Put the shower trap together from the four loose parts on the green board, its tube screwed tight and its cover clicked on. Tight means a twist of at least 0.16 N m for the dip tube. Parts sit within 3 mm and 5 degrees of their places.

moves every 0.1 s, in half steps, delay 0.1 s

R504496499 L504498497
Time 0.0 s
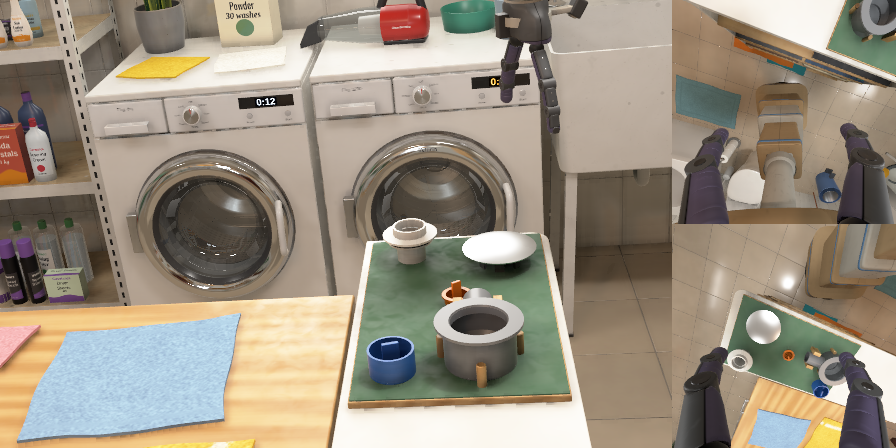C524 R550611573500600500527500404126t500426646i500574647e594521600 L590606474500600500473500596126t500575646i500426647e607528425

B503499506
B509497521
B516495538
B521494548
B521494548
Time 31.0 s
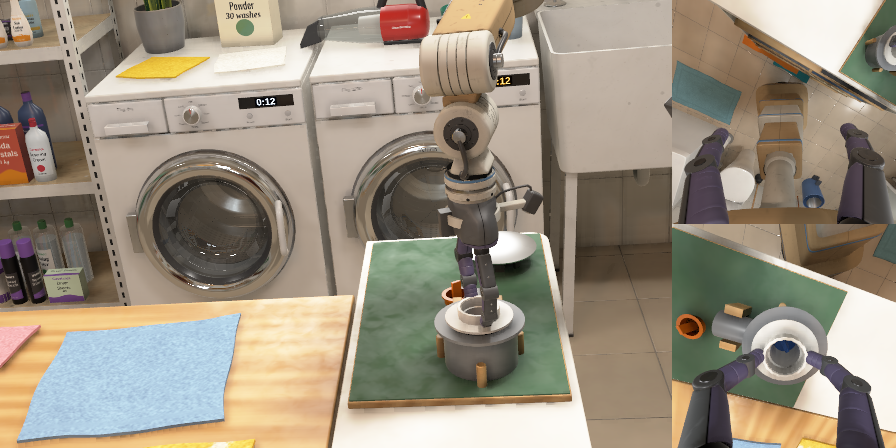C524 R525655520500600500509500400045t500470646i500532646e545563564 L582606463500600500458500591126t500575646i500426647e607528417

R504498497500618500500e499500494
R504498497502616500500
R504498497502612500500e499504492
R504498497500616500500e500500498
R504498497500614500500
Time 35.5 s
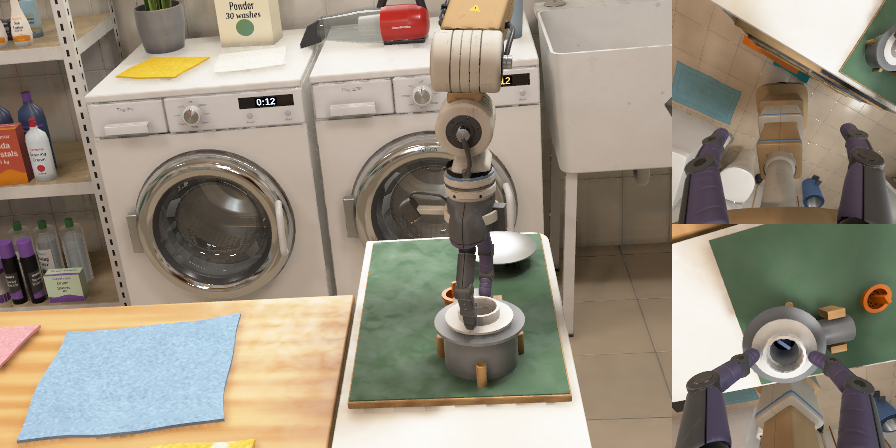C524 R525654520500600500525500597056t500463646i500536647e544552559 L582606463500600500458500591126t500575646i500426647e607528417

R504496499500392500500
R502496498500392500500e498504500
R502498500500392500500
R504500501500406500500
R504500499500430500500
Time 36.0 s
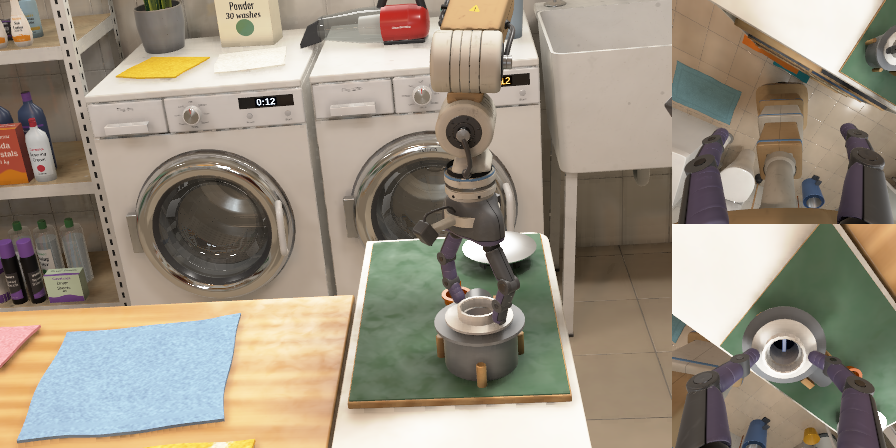C524 R525654520500600500434500575056t500463646i500536647e544552559 L582606463500600500458500591126t500575646i500426647e607528417

R504502499500460500500
hold
R504498499500496500500
hold
Rt500505500i500495500
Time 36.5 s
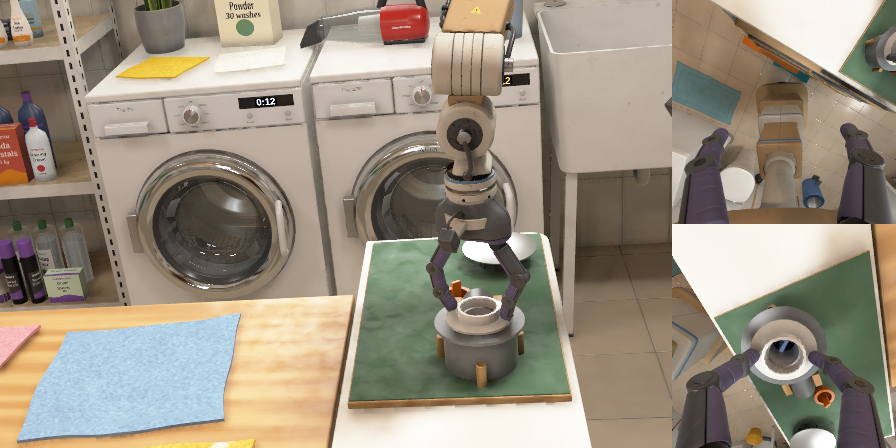C524 R525655520500600500413500549056t500463646i500536647e543552558 L582606463500600500458500591126t500575646i500426647e607528417

hold
Rt500505500i500495500
Rt500500501i500495500
Rt500499500i500495500
Rt500505499i500493499
Rt500514497i500480495
Rt500522493i500469489
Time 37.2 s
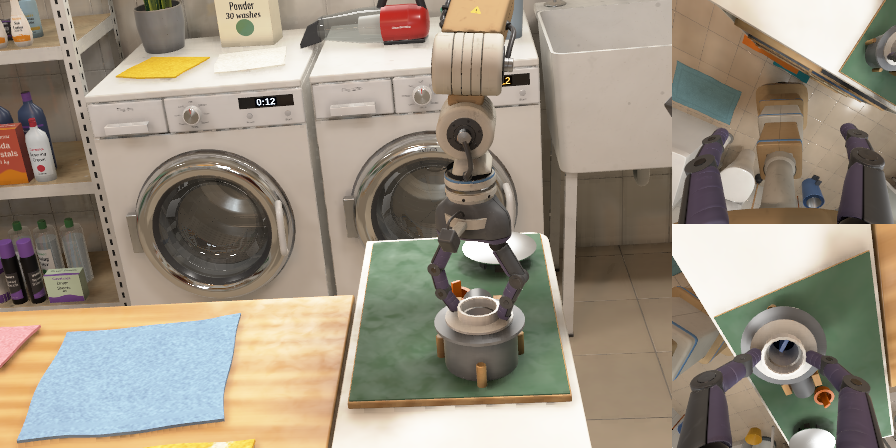C524 R525655520500600500413500549047t500467646i500531647e543551558 L582606463500600500458500591126t500575646i500426647e607528417

R504498499500508500500t500523493i500468488
R504496499500522500500t500524493i500466488
R502496500500532502500t500523493
R502496500500536502500
R502496500500536500500
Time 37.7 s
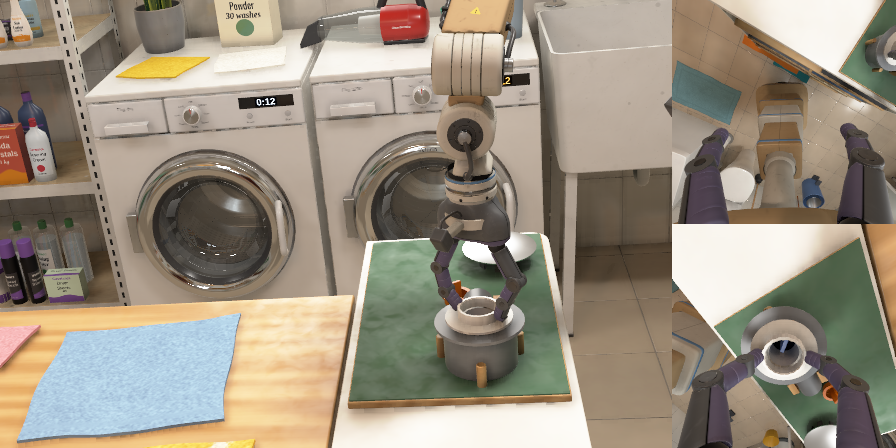C524 R525655520500600500422500562044t500469646i500530646e543552559 L582606463500600500458500591126t500575646i500426647e607528417

R504496499500536500500
R504496499500552500500
R504498499500580500500
R504498499500600500500
R504496499500606502500
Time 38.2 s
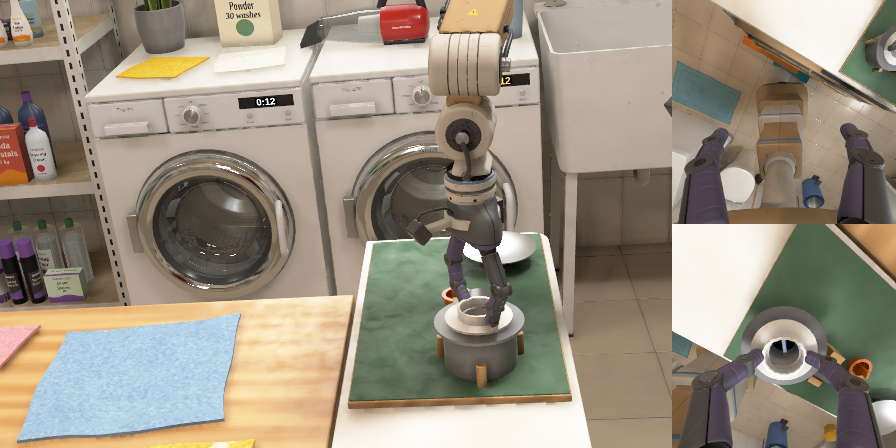C524 R525655520500600500464500593044t500469646i500531646e544555560 L582606463500600500458500591126t500575646i500426647e607528417

R504496499500608502500
R504498499500610500500
R504498499500610500500e500514500
R504496499500610500500
R504496499500608502500
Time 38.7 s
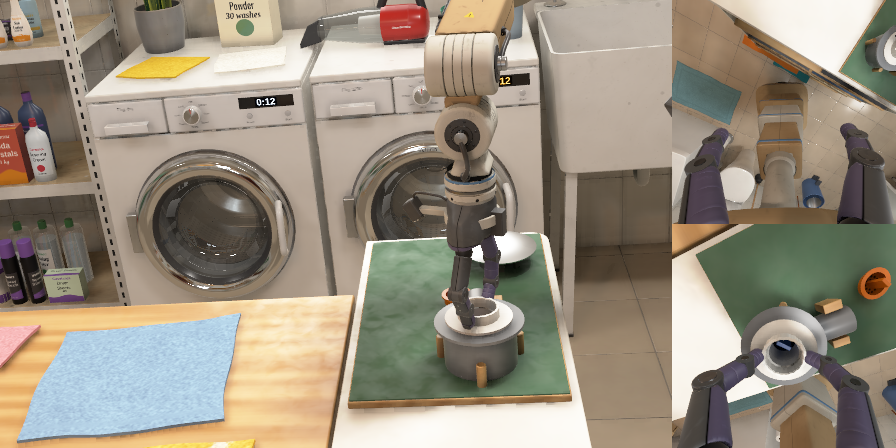C524 R525655520500600500557500582044t500469646i500530646e544559562 L582606463500600500458500591126t500575646i500426647e607528417

R504498499500608502500
R504498499500610500500
R504498497500610500500
R504498499500610500500e499510496
R504498499500610500500
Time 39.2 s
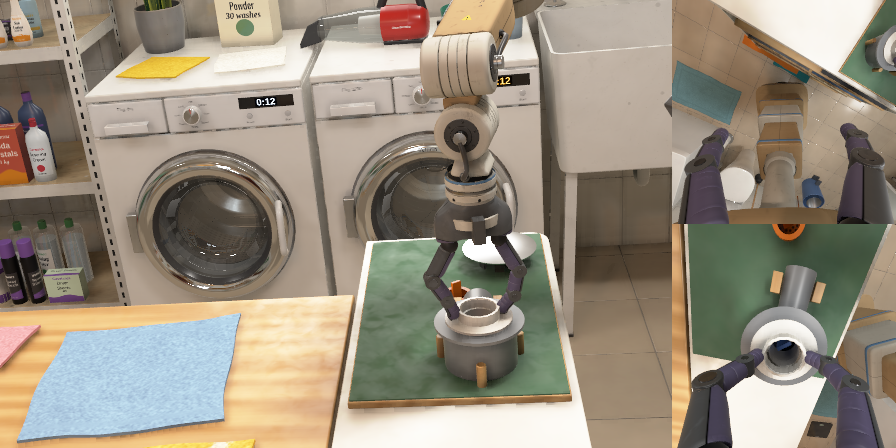C524 R525655520500600500600500499044t500469646i500530646e544563563 L582606463500600500458500591126t500575646i500426647e607528417

R504498499500608500500e499498496
R504498499500608500500
R504496497500608502500e499498496
R504498499500608500500
R504498499500608500500e499506496
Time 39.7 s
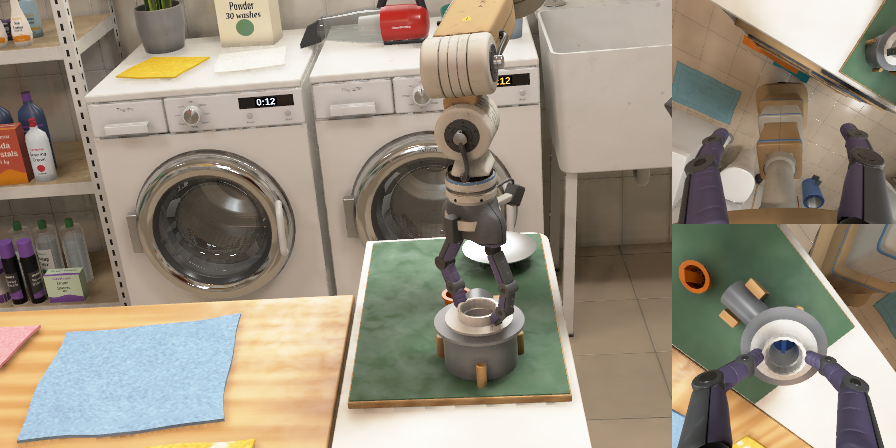C524 R525655520500600500556500417044t500469646i500530646e545563563 L582606463500600500458500591126t500575646i500426647e607528417

R504498499500610500500e496498491
R504498497500608500500
R504498499500610500500e499504496
R504498499500610500500e499498496
R504498499500608500500
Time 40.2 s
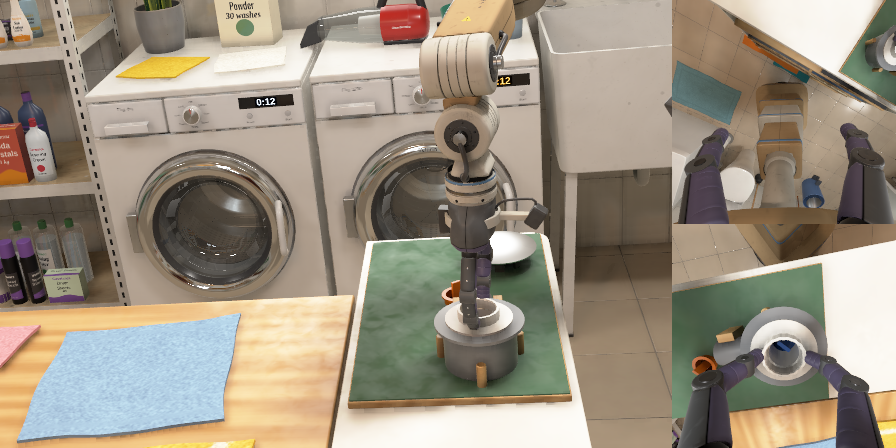C524 R525656520500600500461500408044t500469646i500530646e545564564 L582606463500600500458500591126t500575646i500426647e607528417

R504498499500606500500e499502496
R504498499500610500500e499498496
R504498499500610500500
R504498499500608500500
R504498499500586500500
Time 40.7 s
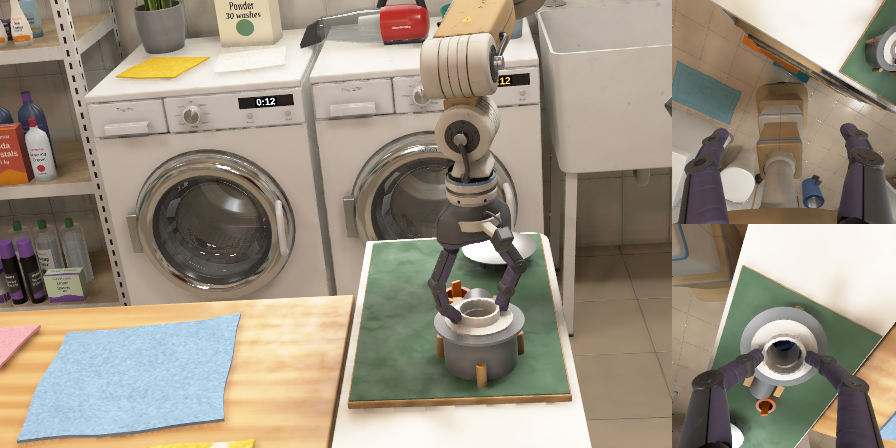C524 R525656520500600500402500480044t500469646i500530646e545564563 L582606463500600500458500591126t500575646i500426647e607528417

R504496499500542500500
R504496499500514500500
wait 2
Rt500512497i500482495
Rt500499500i500499500
Rt500498500i500502500
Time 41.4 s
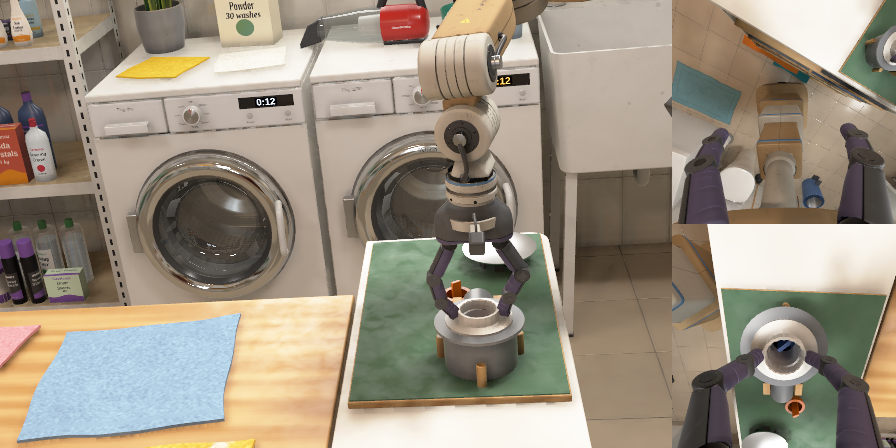C524 R525656520500600500400500509045t500469646i500531647e545565564 L582606463500600500458500591126t500575646i500426647e607528417

Rt500496500i500504500
Rt500495500i500505500
hold
Rt500498500
Ri500501500
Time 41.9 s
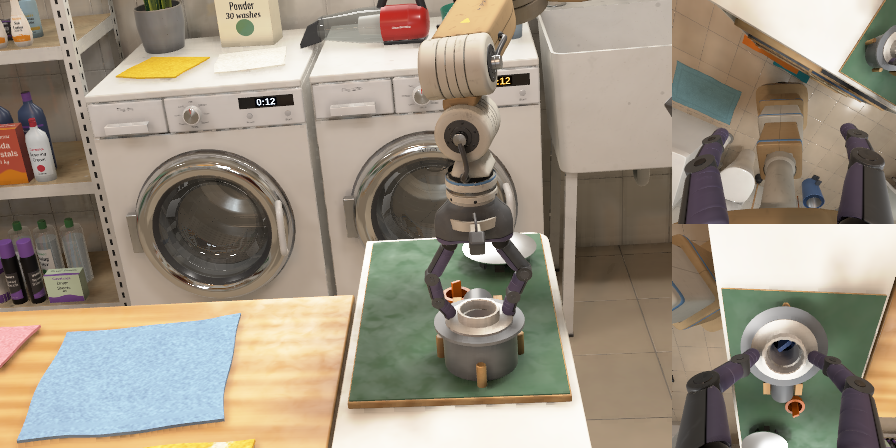C524 R525656520500600500400500509057t500463646i500536647e545565564 L582606463500600500458500591126t500575646i500426647e607528417

R502496498500492500500
R502492498500476500500
R502490500500452500500
R504492501500428500500e497484496
R504496499500412500500e497482492
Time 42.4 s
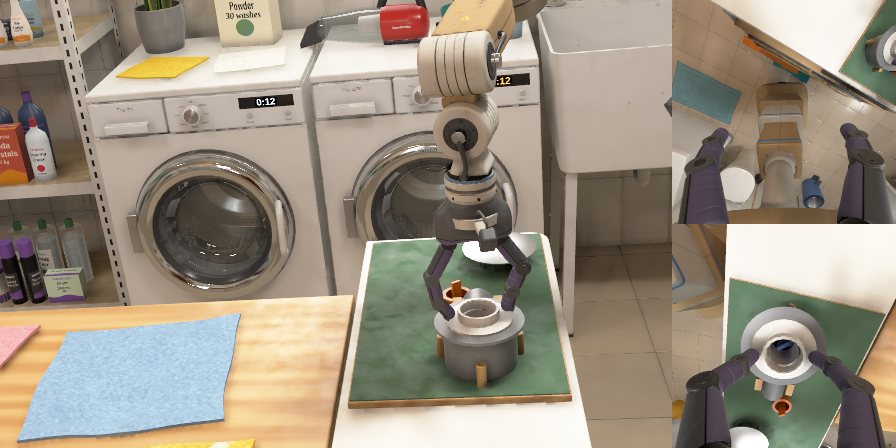C524 R524655520500600500401500486057t500463646i500537647e545565564 L582606463500600500458500591126t500575646i500426647e607528417

R502496500500404500500
R502496500500404500500
R502496500500404500500
R504496499500404500500
R504498499500404500500
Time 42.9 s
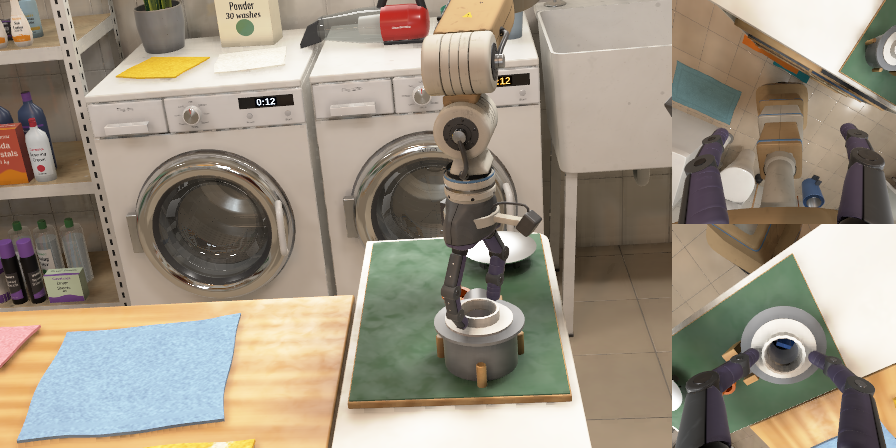C524 R524655520500600500445500416057t500463646i500537647e544561563 L582606463500600500458500591126t500575646i500426647e607528417

R504500497500416500500e498486488
R502502500500440502500
R502500498500462502500
R504500499
hold
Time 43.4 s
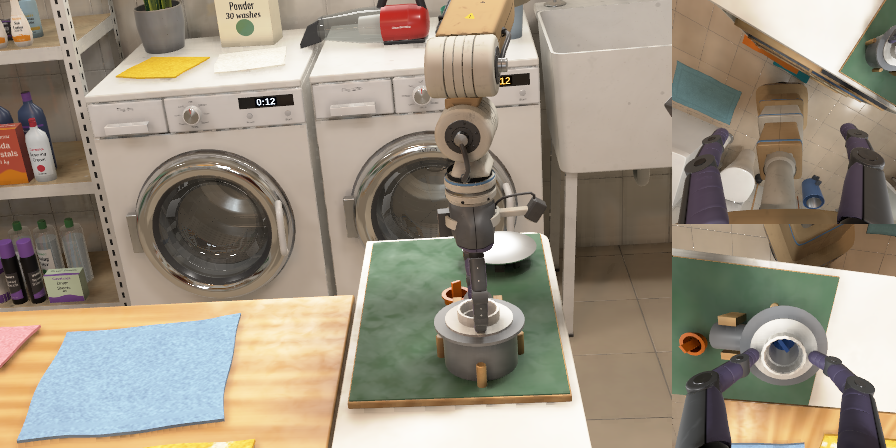C524 R524656519500600500499500400057t500463646i500537647e544559562 L582606463500600500458500591126t500575646i500426647e607528417

hold
Rt500505500i500495500
hold
hold
Rt500499500i500495500
Rt500499500i500495500
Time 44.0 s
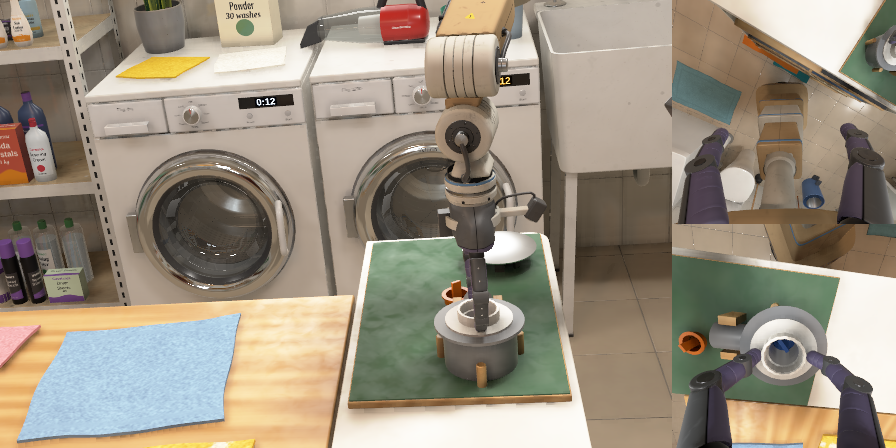C524 R524656520500600500499500400050t500466646i500534647e544559562 L582606463500600500458500591126t500575646i500426647e607528417

Ri500495500
Rt500501500i500499500
Rt500509498i500487497
Rt500518496i500475493
Rt500523494i500467488
R504496499500522500500
R504498499500562500500t500523493i500466487
R504498499500578500500
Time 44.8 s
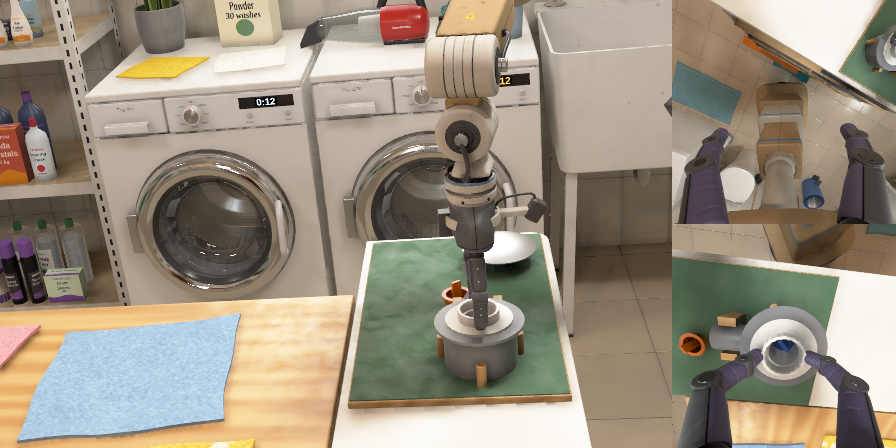C524 R524656520500600500494500400045t500468646i500530646e544559562 L582606463500600500458500591126t500575646i500426647e607528417

R504496499500564500500
R504496499500548500500
R504496499500540500500
R504498499500538500500
R504498499500536500500
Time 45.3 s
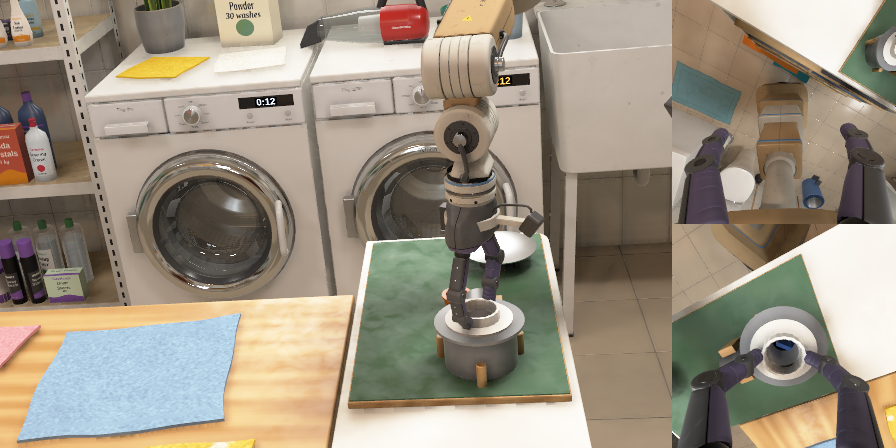C524 R524656520500600500444500417045t500469646i500530646e544562563 L582606463500600500458500591126t500575646i500426647e607528417

R504496499500532500500
R504496499500522500500
R504496499500494500500
hold
hold
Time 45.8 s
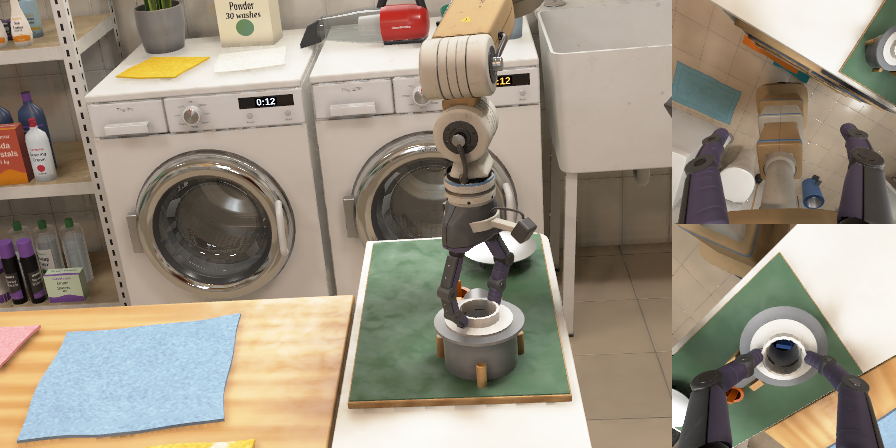C524 R524656520500600500430500429045t500469646i500530646e544563563 L582606463500600500458500591126t500575646i500426647e607528417

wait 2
Rt500516496i500476493
Rt500505499i500493499
Rt500499500i500501500
Rt500497500i500503500
Rt500495500i500506500
Rt500495500i500506500
Rt500497500i500504500
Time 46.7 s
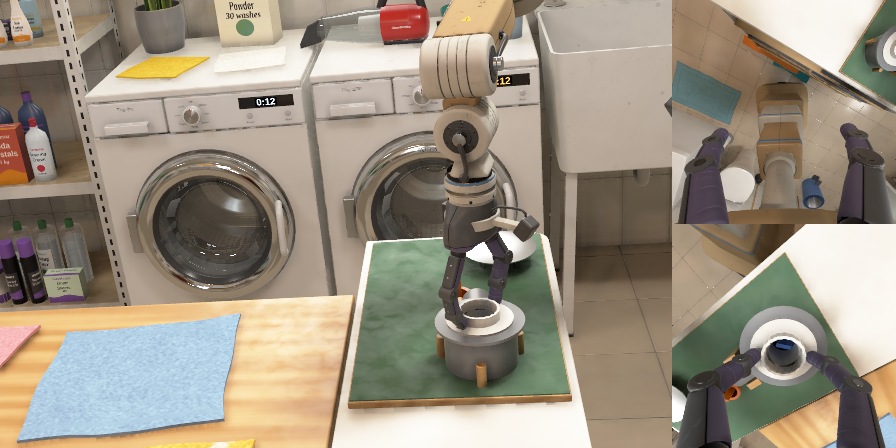C524 R524656520500600500432500427054t500464646i500534647e544563563 L582606463500600500458500591126t500575646i500426647e607528417

hold
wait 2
R502490500
R502482500t500506500i500494500
R501474508500492500500t500512500i500488500
R502470522500482500500t500512500i500488500
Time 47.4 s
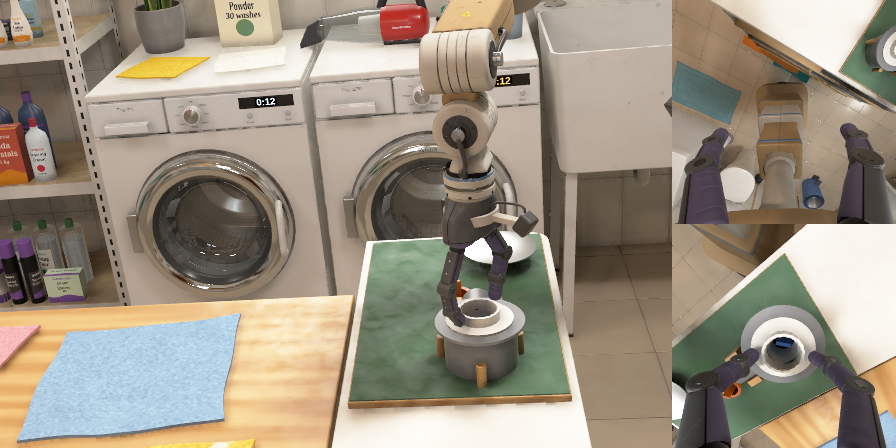C524 R524654520500600500432500427053t500465646i500535647e544562563 L582606463500600500458500591126t500575646i500426647e607528417

R499472541500464500500t500512500i500488500
R498480557500448500500t500512500i500488500
R497490572500434500500t500503500i500495499
R496498578500430500500t500509497i500485495
R496506580502426500500t500502499i500497499
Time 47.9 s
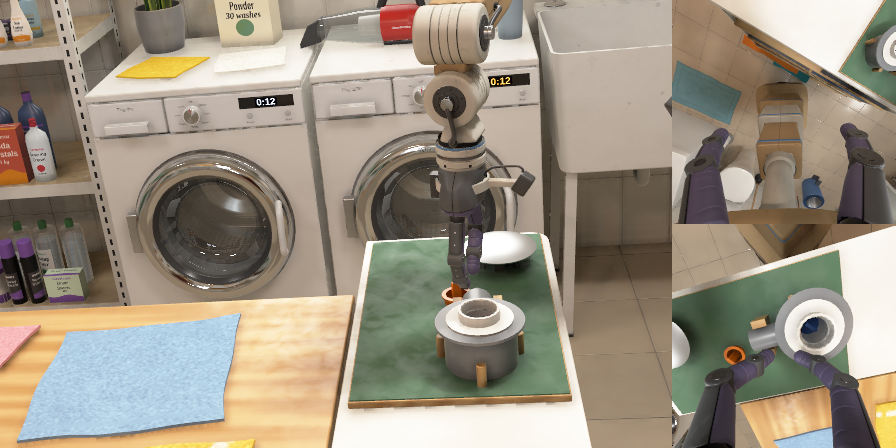C524 R523650534500600499469499405022t500480646i500519646e547558574 L582606463500600500458500591126t500575646i500426647e607528417

R494512580502424502500t500510497i500487496e520494543
R496520576500426502500t500500502i500503503e522500541
R497526572500430500500t500503500i500494499e516504532
R499528559500440500500t500496502i500505503
R498524545500454502500
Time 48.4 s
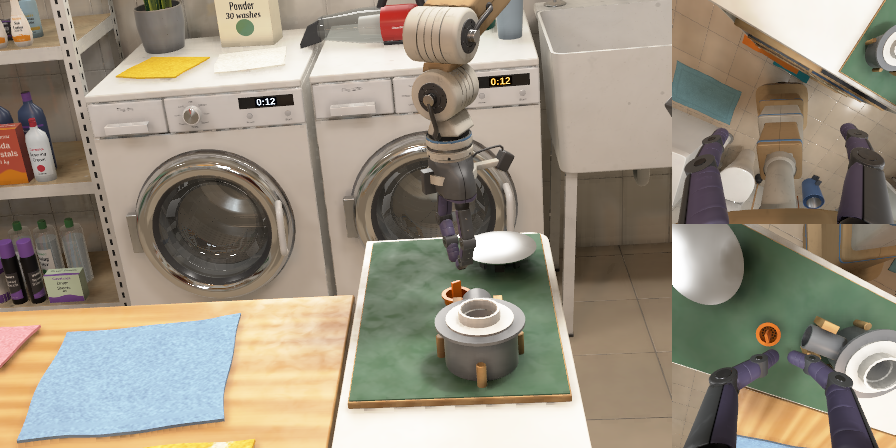C524 R521655554501600500532499405007t500487645i500511645e554558586 L582606463500600500458500591126t500575646i500426647e607528417

R501522528500472502500i500505502
R502518512
R502512502502496500500
R502506500
hold
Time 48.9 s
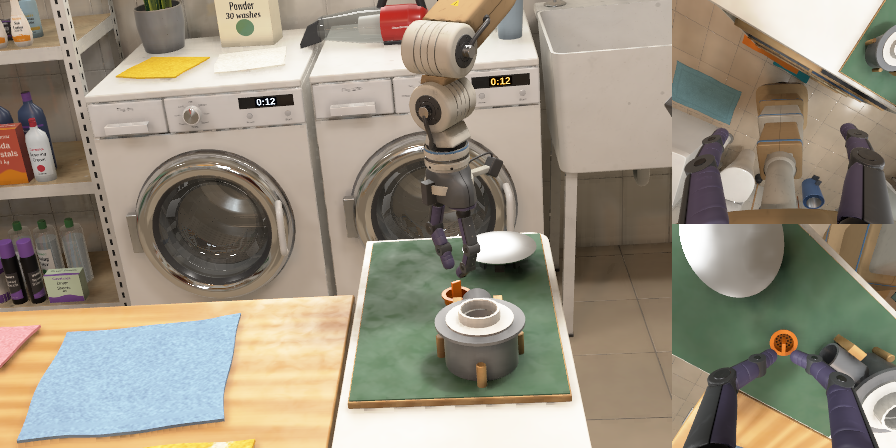C524 R521661559501600500549500413014t500484646i500515647e555560588 L582606463500600500458500591126t500575646i500426647e607528417

R504498499
hold
hold
R502502500500502502500
R502508500500504502500
R504516499
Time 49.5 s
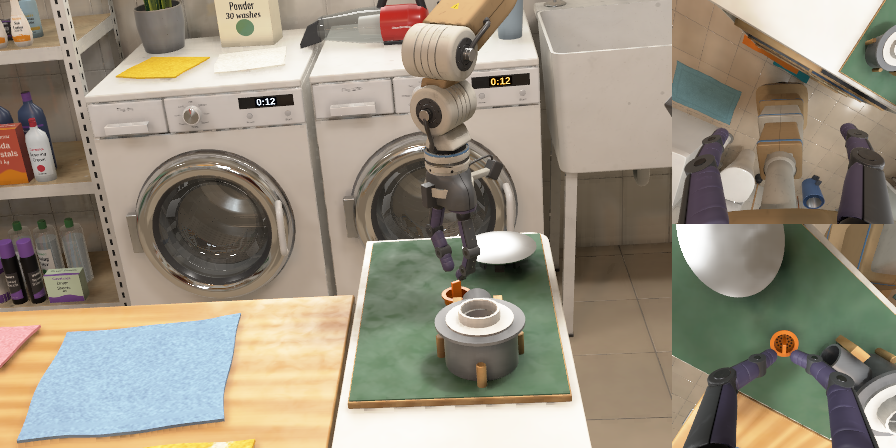C524 R521662559500600500548500412015t500484646i500515647e555560588 L582606463500600500458500591126t500575646i500426647e607528417

R504520499500504500500
R504520497
R502514500
hold
hold
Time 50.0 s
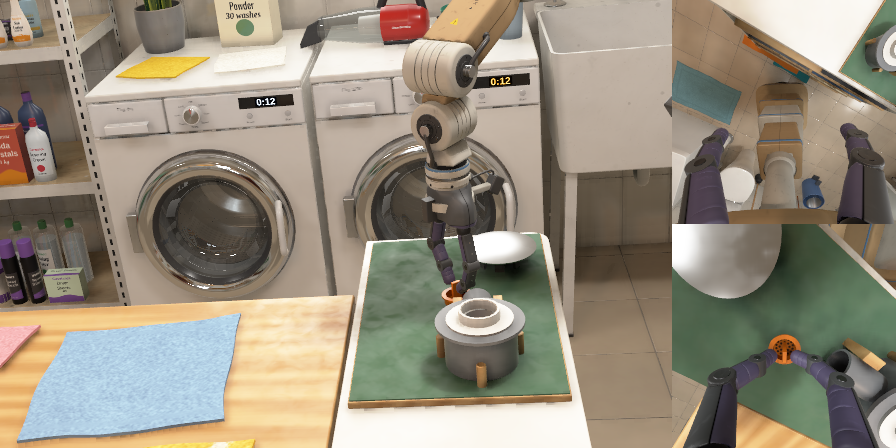C524 R521667559500600500546500411015t500484646i500515647e554563586 L582606463500600500458500591126t500575646i500426647e607528417

R504496497
Rt500504500i500495500
hold
Rt500504500i500495500
Rt500504500i500494500
Rt500504500i500495500
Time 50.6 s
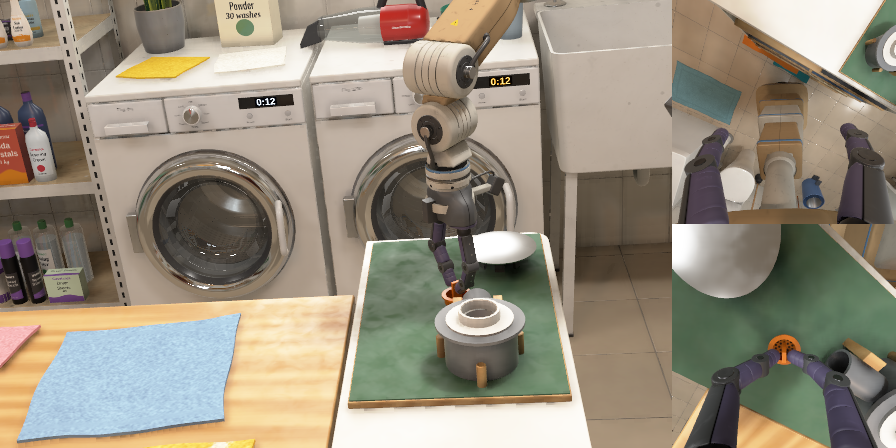C524 R521667559500600500546500411007t500488646i500511647e554563586 L582606463500600500458500591126t500575646i500426647e607528417

Rt500504500i500494500
Rt500502499i500495498
Rt500506497i500488494
Rt500511494i500482490
Rt500513494i500482490
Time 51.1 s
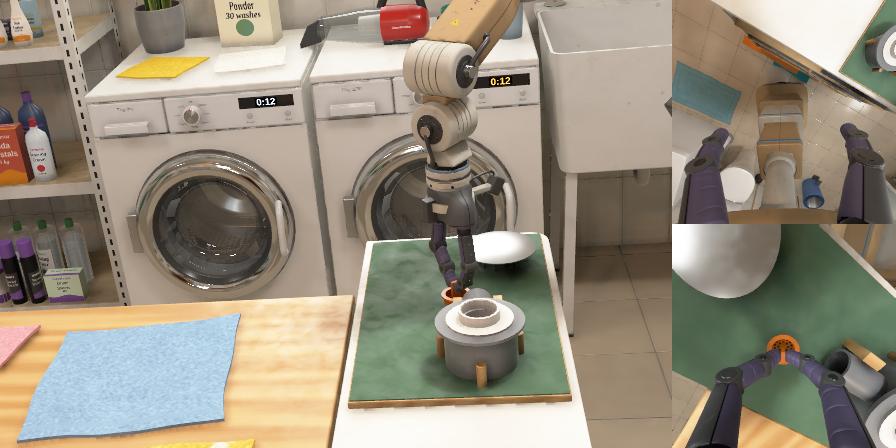C524 R521667559500600500546500411001t500490646i500507647e554563586 L582606463500600500458500591126t500575646i500426647e607528417

Rt500513494i500482490
hold
hold
R504486499
R504474497
R503454493
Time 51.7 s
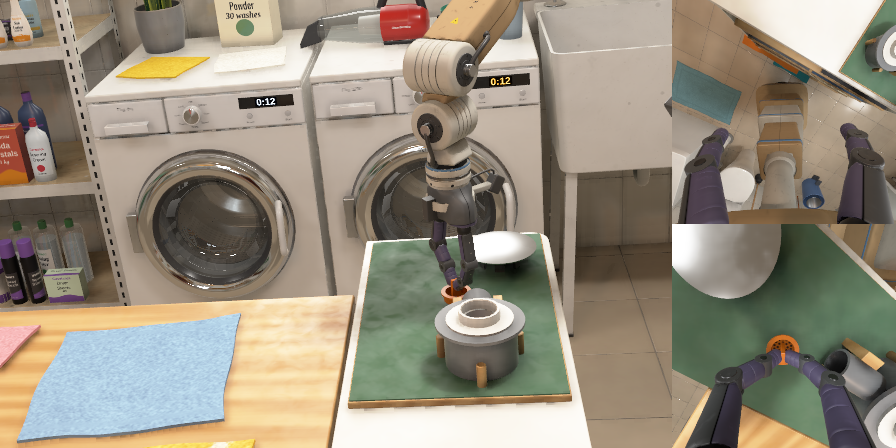C524 R521666559500600500546500411000t500491645i500506646e554563586 L582606463500600500458500591126t500575646i500426647e607528417

R504436487
R506428468
R509430450
R511440429e477472465
R513452414e471476450
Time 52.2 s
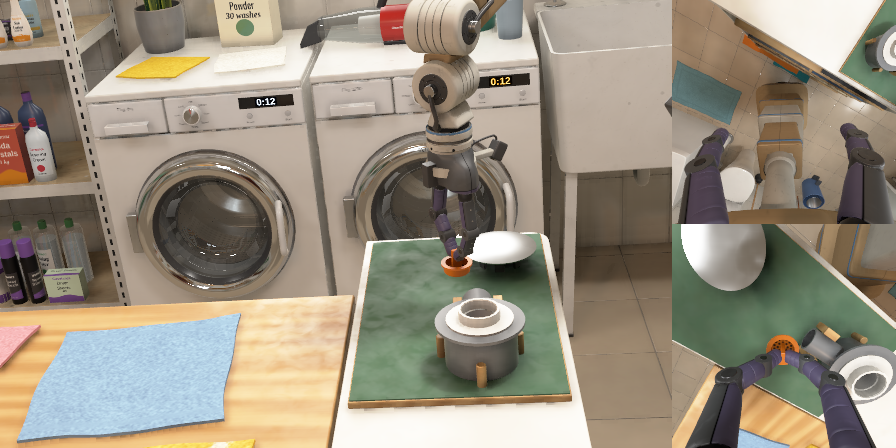C524 R521650551499600500546500411000t500491645i500506646e554557587 L582606463500600500458500591126t500575646i500426647e607528417

R513468406e467484441
R513478404e469494428
R513488406e471496428
R513496414
R510504433
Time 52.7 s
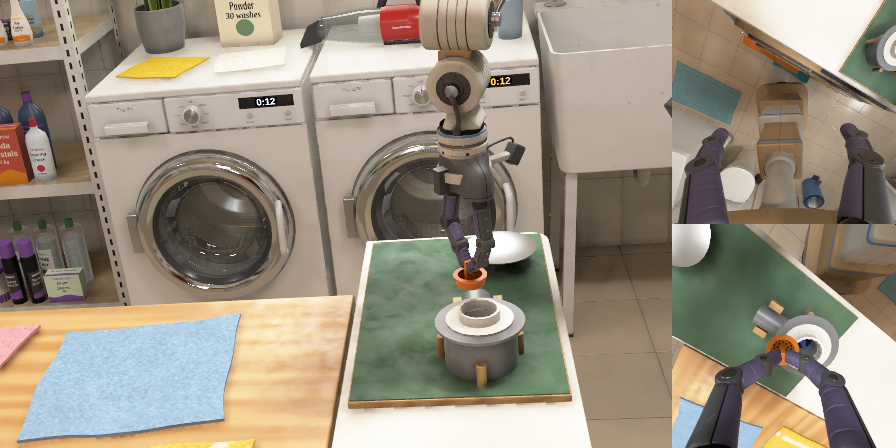C524 R524644527500600501546501411000t500491645i500506646e547553572 L582606463500600500458500591126t500575646i500426647e607528417

R508508456
R506508477
R504504491498500500500
hold
hold
